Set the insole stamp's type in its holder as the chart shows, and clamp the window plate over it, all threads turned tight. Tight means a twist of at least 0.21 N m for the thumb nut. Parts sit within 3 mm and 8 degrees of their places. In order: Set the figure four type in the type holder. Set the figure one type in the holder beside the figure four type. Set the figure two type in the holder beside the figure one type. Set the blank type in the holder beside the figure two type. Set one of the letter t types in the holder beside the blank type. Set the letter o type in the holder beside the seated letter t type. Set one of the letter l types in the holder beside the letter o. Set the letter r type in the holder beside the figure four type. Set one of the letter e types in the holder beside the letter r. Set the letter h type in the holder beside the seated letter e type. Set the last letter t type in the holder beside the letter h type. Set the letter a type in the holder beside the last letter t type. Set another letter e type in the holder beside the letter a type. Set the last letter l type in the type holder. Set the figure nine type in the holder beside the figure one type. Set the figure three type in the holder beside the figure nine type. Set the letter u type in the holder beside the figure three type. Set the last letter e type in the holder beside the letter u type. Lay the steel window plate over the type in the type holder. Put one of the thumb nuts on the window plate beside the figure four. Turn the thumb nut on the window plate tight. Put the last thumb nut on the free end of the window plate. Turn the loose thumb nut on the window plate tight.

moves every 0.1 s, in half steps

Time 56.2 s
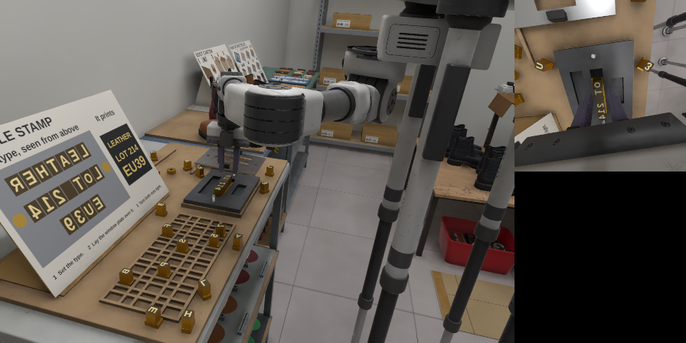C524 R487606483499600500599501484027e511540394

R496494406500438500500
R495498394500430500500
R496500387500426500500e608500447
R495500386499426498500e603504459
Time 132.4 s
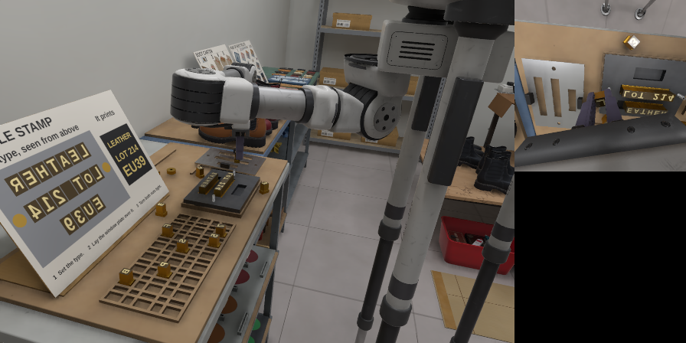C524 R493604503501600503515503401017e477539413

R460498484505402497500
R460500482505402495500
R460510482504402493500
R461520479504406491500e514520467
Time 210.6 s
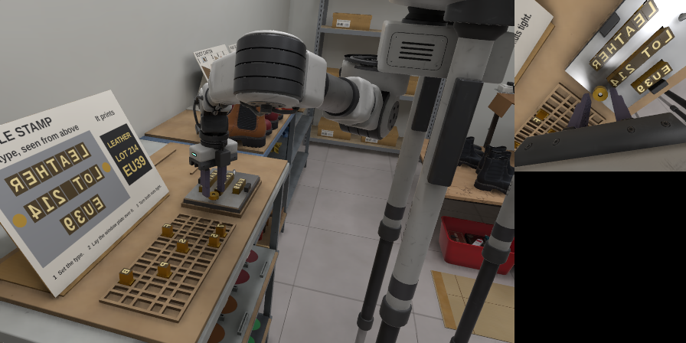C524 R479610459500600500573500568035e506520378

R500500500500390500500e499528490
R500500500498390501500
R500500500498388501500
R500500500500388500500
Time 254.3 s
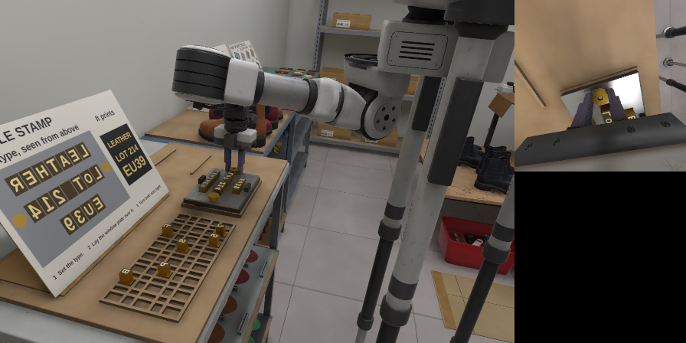C524 R490614499500600500590500456027e479530413

R500500500500612500500
R501500502499612498500
R501500502499612498500
R501500502499612498500
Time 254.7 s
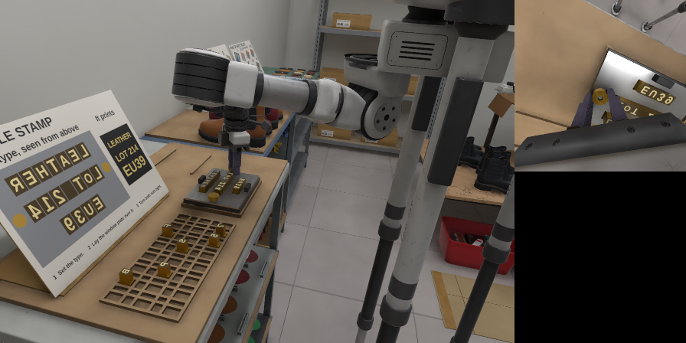C524 R490614499500600500537500407027e479531413

R500500500500612500500
R500500500500610500500
R500500500499610498500
R500500500499612498500
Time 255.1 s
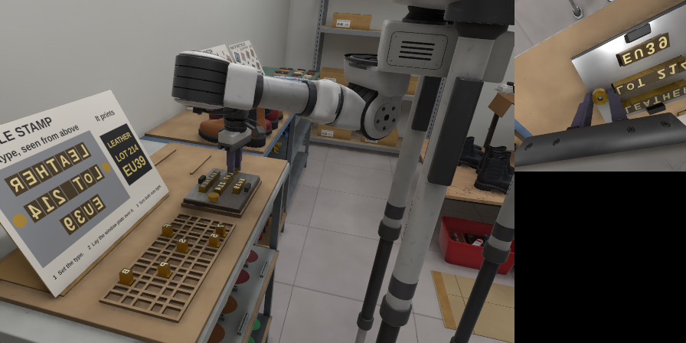C524 R490614499500600500447500415027e479532412

R500500500500612500500
R500500500502612499500
R500500500502608499500e500512494
R500500500500588500500
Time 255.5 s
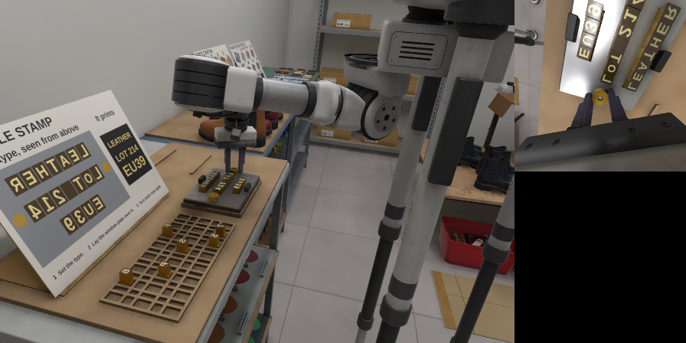C524 R490614499500600500402500480027e479533412

R500500500500564500510
R500500500500534500508
hold
R500500500500502500500
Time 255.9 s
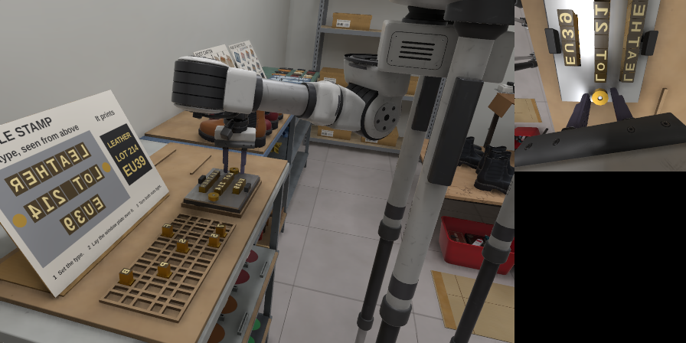C524 R490614499500600500400500502037e479534412

R500498500500496500500
R500492500500476500500
R500484500500452500500
R500484500500424500500
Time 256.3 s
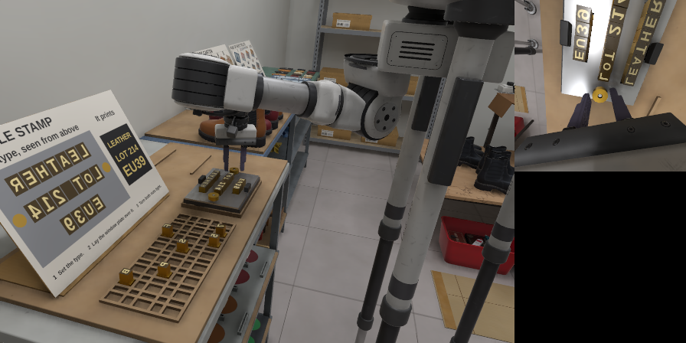C524 R490612499499600500403500476035e479533412

R500488500500400500500
R500494500500390500500
R500498500500390500500
R500500500500390500500
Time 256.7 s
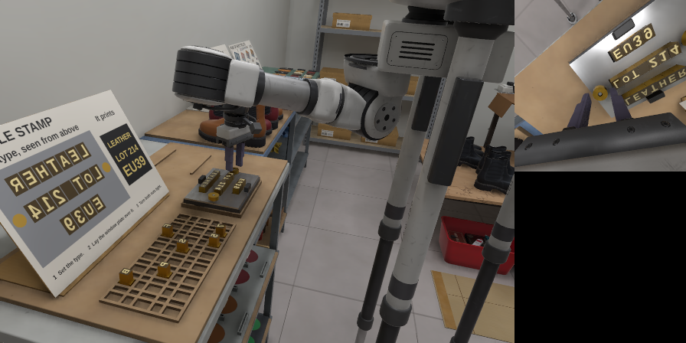C524 R490610499500600500442500419035e479530412

R500500500500388500500
R500500500500388500500
R500500500500388500500
R500500500500388500500
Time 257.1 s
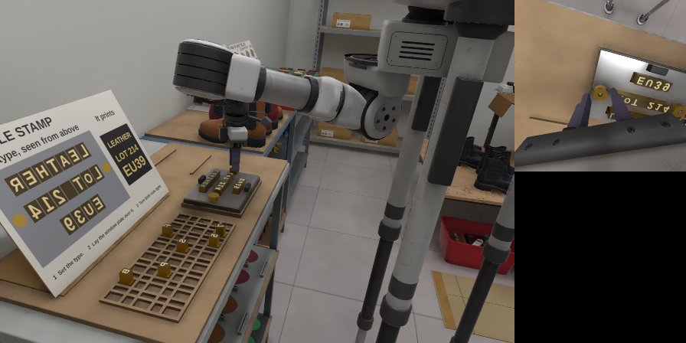C524 R490610499500600500532500405035e480528412

R500500500500390500500
R500500500500390500500
R500500500500388500500
R500500500500388500500
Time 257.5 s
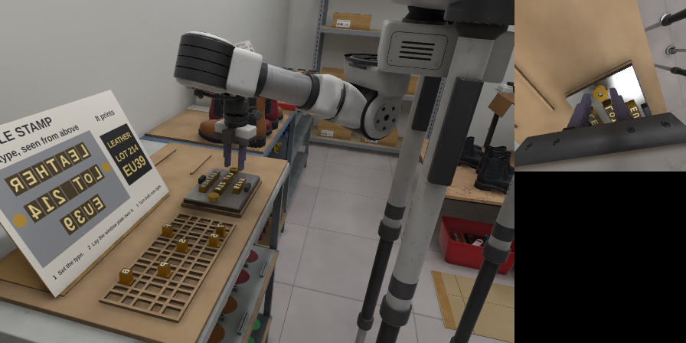C524 R490610499500600500592500460035e480525413

R500500500500388500500
R500500500500388500500
R500500500498390501500
R500500500498390501500e502490506
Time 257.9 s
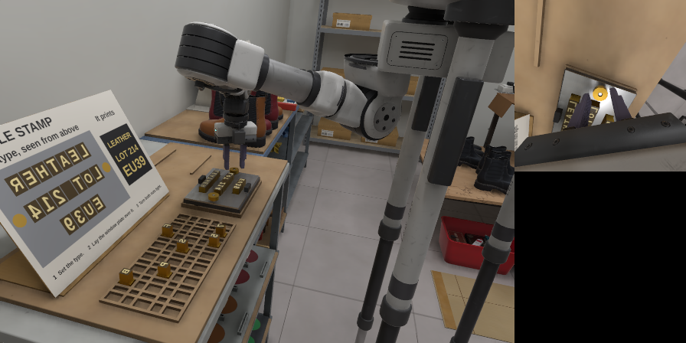C524 R490610499500600500591500541035e481521414

R500500500500388500500
R500500500500388500500e497518495
R500500500500388500500e495524489
R500502500501388502500
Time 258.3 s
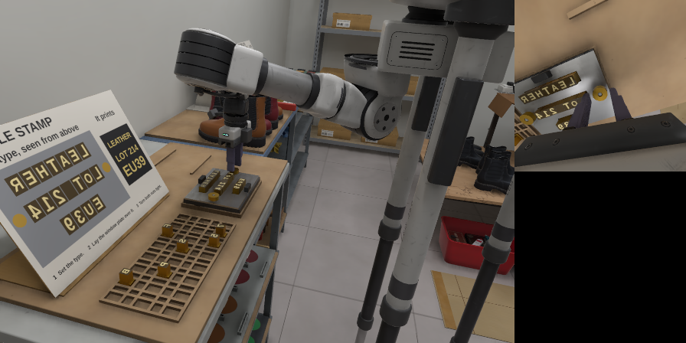C524 R490610499500600500540500592035e480524414

R500500500499390502500
R500498500498390501500
R500502500500388500500
R500508500500388500500
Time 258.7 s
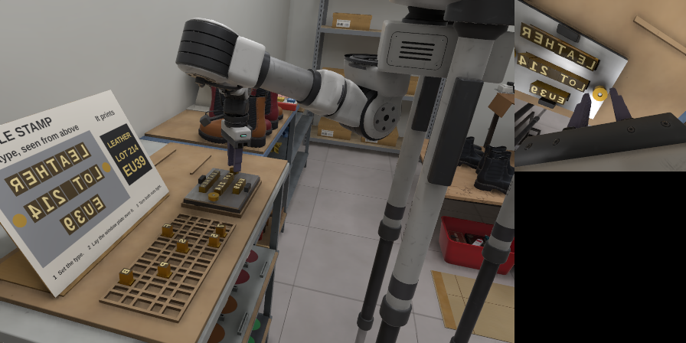C524 R490611499500600500459500591035e481520415

R500512500500394500500
R500514500500412500500
R500514500500436500480e497504505
R500508500500466500500
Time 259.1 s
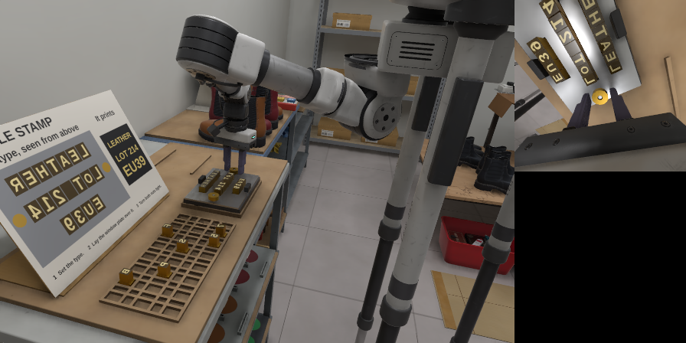C524 R490614499500600500410500544035e481519416

hold
hold
hold
hold
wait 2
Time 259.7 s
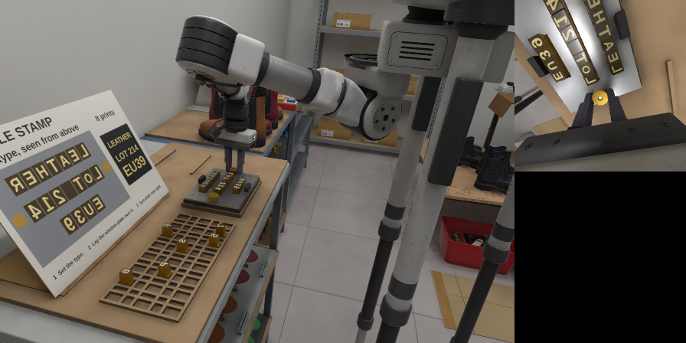C524 R490614499500600500409500542025e481519416

R500500500500522500500
R500500500500550500500
R500500500500578500500
R500500500500600500500
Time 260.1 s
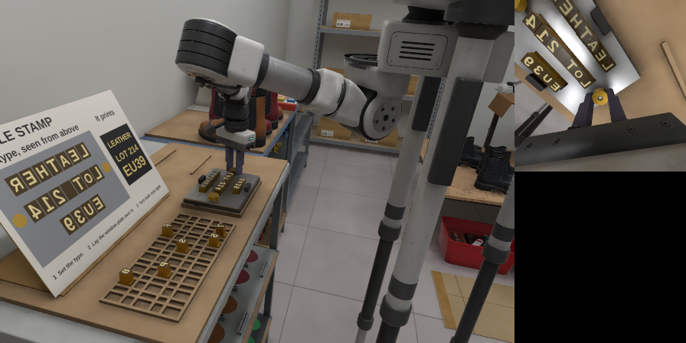C524 R490614499500600500423500564025e481520416

R500500500500610500500
R500500500500610500500
R500500500500610500500
R500500500500612500500
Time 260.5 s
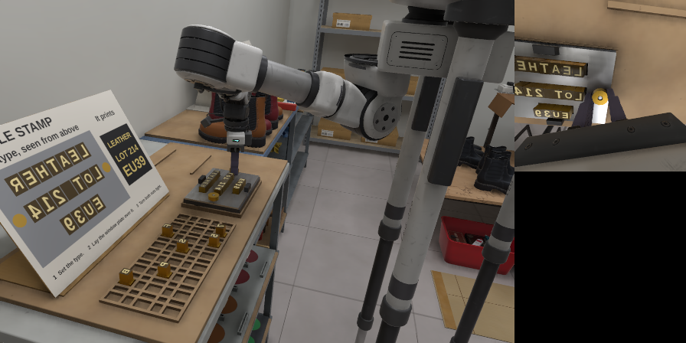C524 R490614499500600500504500600025e480523415

R500500500499612498500
R500500500499612498500
R500500500499612498500
R500500500502612499500
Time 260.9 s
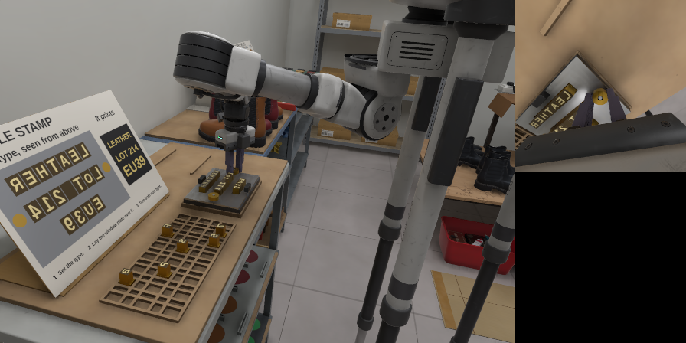C524 R490614499499600500577501564025e480525415

R500500500501610498500
R500500500499610498500
R501500502499612498500
R501500502501612498500
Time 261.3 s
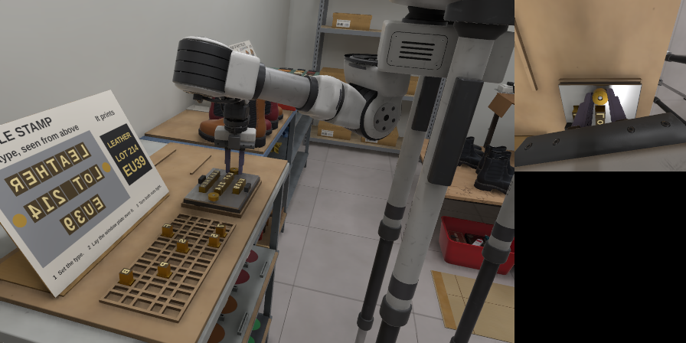C524 R490614499499600500599501486025e479527414

R500500500501612498500
R500500500499612498500
R500500500499610498500
R501500502499610498500
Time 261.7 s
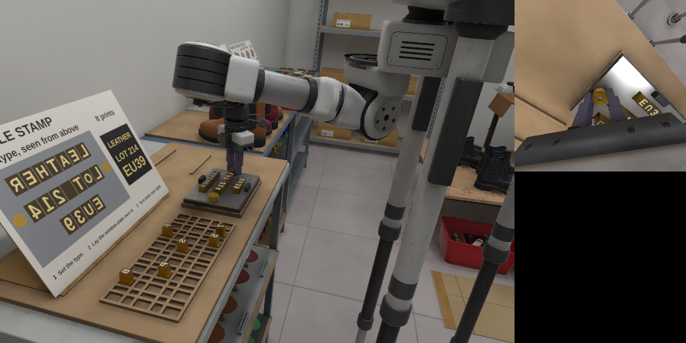C524 R490614499499600500556500417025e479529413

R500500500499612498500
R500500500499612498500
R500500500499612498500
R500500500499612498500
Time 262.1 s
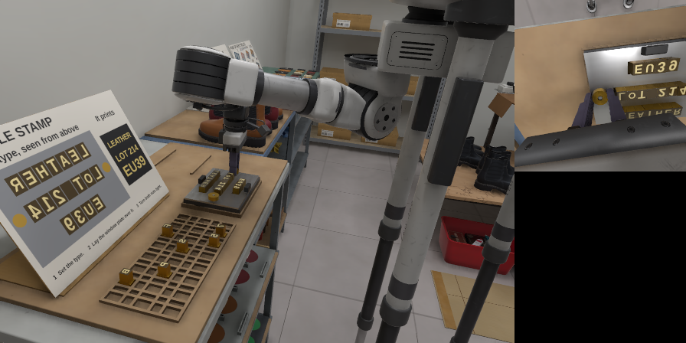C524 R490614499500600500475500403025e479530413

R500500500499612498500
R500500500500610500500
R500500500500610500500
R500500500500608500500
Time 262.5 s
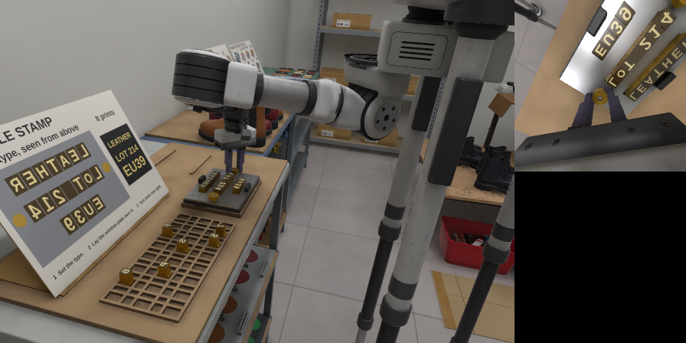C524 R490614499500600500417500444025e479531413

R500500500500590500500
R500500500499564498510
R500500500499534498500
hold
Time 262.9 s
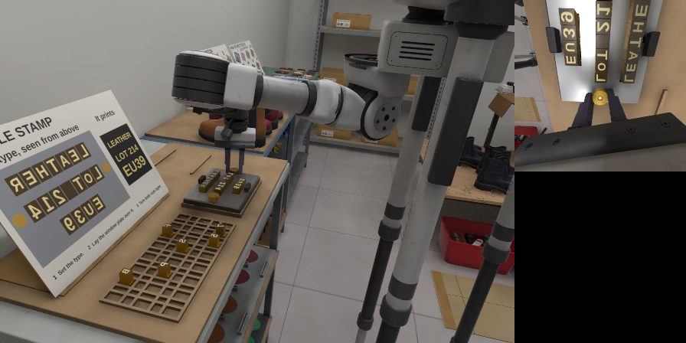C524 R490614499500600500400500501025e479532413

hold
hold
hold
R500498500500496500500
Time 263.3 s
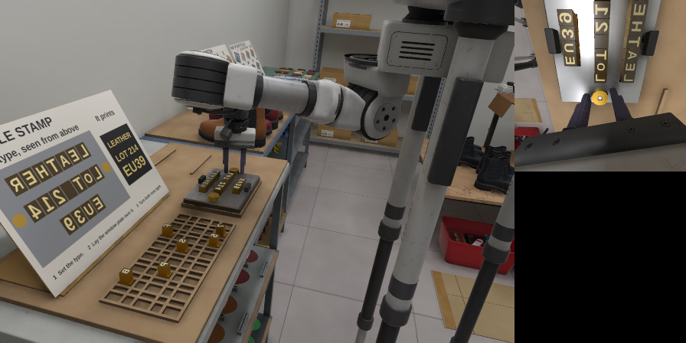C524 R490614499500600500400500501035e479532413

R500490500500478500500
R500484500500456500500
R500484500500428500500
R500488500500406500500
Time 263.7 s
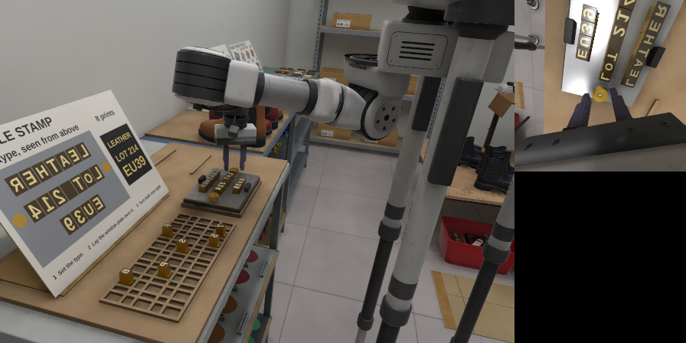C524 R490612499500600500403500478035e479530412

R500494500500398500500e502494499
R500498500500396500500
R500500500500396500500
R500500500498396501500
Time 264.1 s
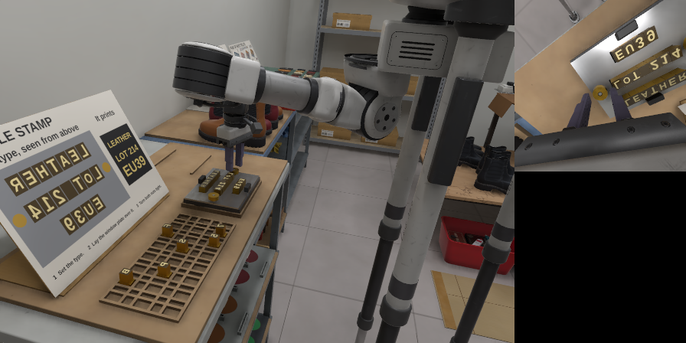C524 R490611499500600500454500411035e480528412

R500500500498396501500
R500500500500396500500
R500500500500396500500
R500500500500396500500
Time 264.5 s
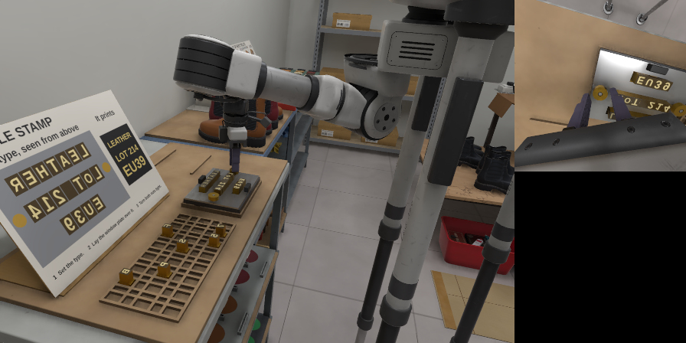C524 R490611499500600500530500405035e480526413

R500500500501396502500
R502500499500396500500
R502506499500396500500
R500514500500398500500
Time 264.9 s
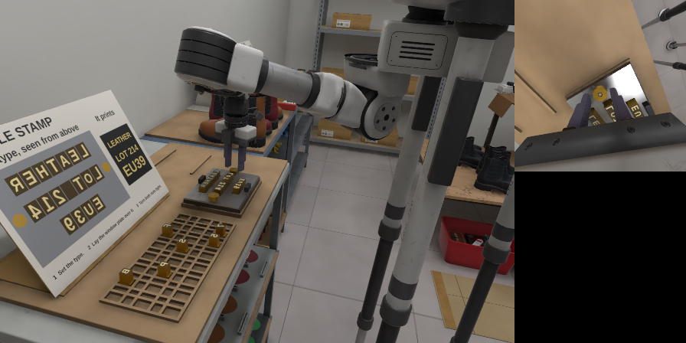C524 R491611499500600500588500453035e480523414

R500518500498418501500
R500516500500440500480
R500508500500468500500
R500502500500490500500
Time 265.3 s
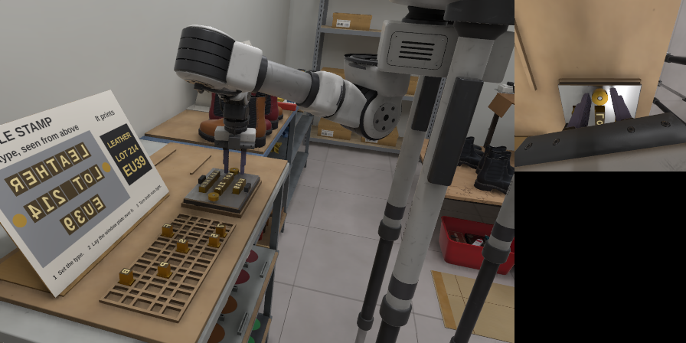C524 R491614499500600500600500497035e480523415

hold
hold
hold
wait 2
R500500500500520500500
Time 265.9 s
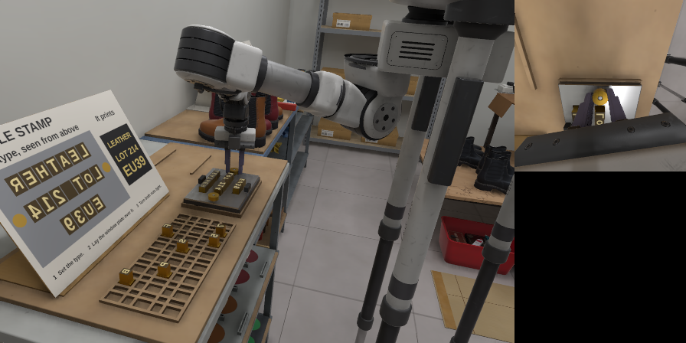C524 R490614499500600500600500499025e480523415

R500500500500542500500
R500500500500564500500
R500500500500580500500
R500500500500588500500
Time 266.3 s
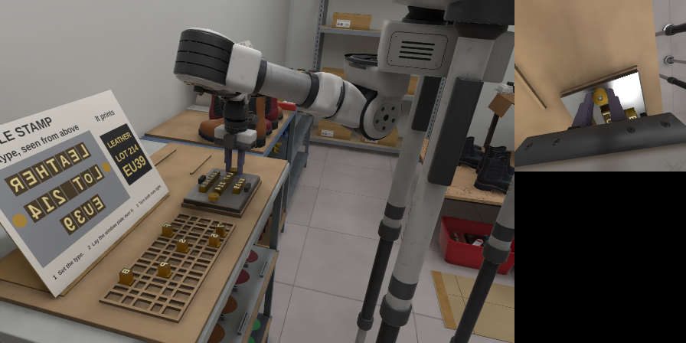C524 R490614499500600500589500455025e480524415

R500500500502590499500
R500500500502590499500
R500500500500588500500
R500500500500572500500
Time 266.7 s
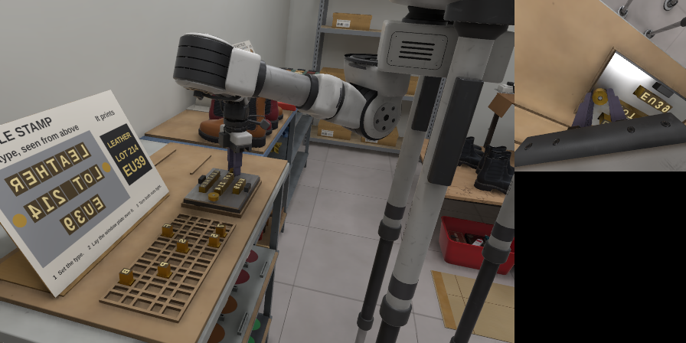C524 R490614499499600500542500409025e480526414

R500500500499556498500
R500500500499552498500
R500500500500552500500
R500500500500554500500
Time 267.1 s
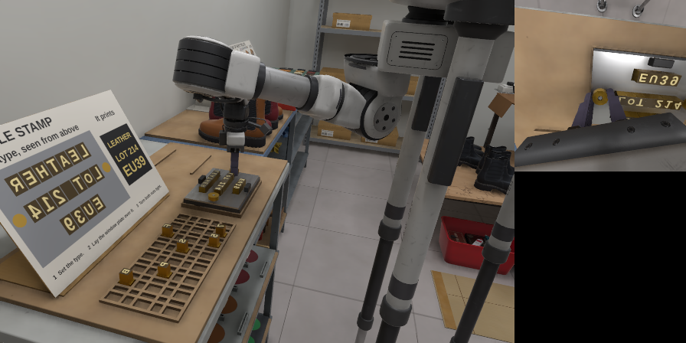C524 R490614499500600500502500400025e479527414

R500500500500556500500
R500500500500556500500
R500500500500554500500
R500500500500554500500
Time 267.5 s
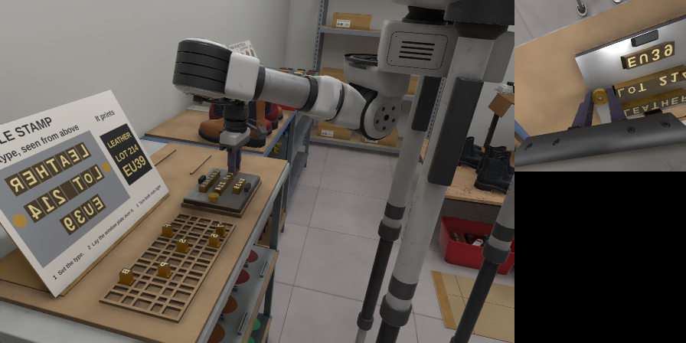C524 R490614499499600500461500408025e479527414

R500500500499556498500
R500500500499556498500
R500500500500556500500
R500500500500556500500
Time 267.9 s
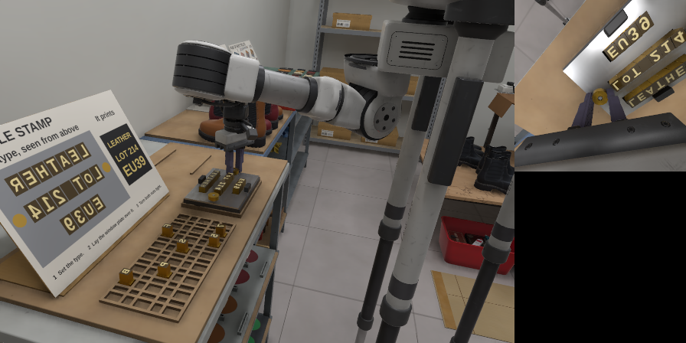C524 R490614499500600500428500431025e479528414

R500500500500480500500
hold
hold
hold
